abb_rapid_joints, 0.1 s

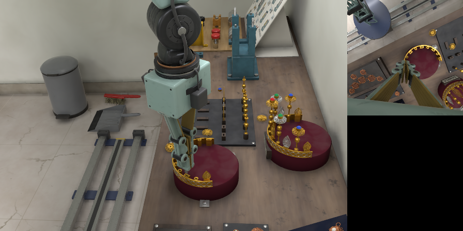R joints -22 41 131 -1 8 -124, 561 219 117, 0 0 -100, 54 84 0, 0. Torso joints 229. Camera 657 -476 730, -13 81 -57, 99 11 -8
MoveAbsJ [-22.4,41.4,130.6,-0.7,7.9,-124.1], vmax, fine, tool0;
g_MoveTo 0.5;
Set_torso [229.2];

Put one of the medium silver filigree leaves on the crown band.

MoveAbsJ [-22.4,41.8,130.5,-0.5,7.6,-124.3], vmax, fine, tool0;
g_MoveTo 0.0;
